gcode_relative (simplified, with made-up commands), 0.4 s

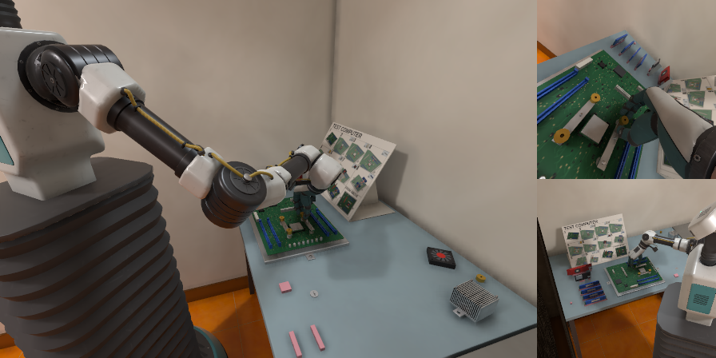R 415 -451 55, 2 1 -100, 70 71 3, 20, tips 15 29 124, 24 65 126, 7 65 125, -10 40 66, -21 39 59. Base. Camera -276 -680 510, 81 42 -41, 43 -90 -6

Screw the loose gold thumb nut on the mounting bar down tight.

G91 G1 X1.7 Y0.8 Z-0.3 A0.2 B0.0 C23.0 S20.1
